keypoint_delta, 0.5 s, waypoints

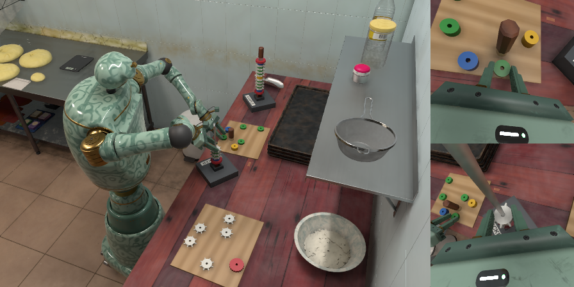R -48 1146 1281, 70 70 9, 13 0 -99, 37. L -15 1291 1535, 63 72 -29, -41 -1 -91, 34. Base. Camera 2120, -3 66 75, 100 4 0

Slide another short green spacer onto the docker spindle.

R501506499496499524502499479 L500500500502500504498500496 B500500500
